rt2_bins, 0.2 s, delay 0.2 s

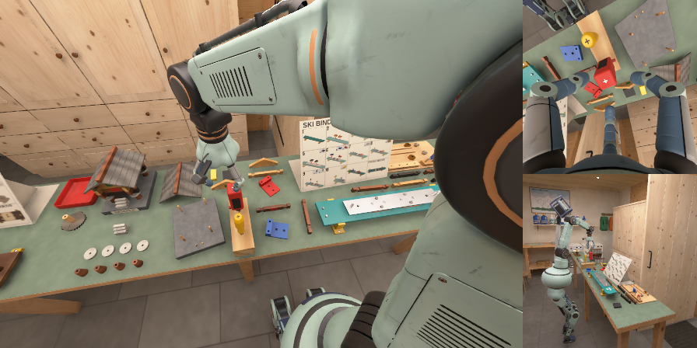R 352 251 288, 0 0 -100, 79 61 0, 68, tips 0 -42 147, 37 21 147, -36 21 147. Base. Head -9 52. Camera 47 200 678, 61 -9 -78, -15 -99 0

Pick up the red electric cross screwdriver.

0 128 128 128 128 128 128 132 128 128 128 128 128 128 128 128 128 128 130 128 128 128
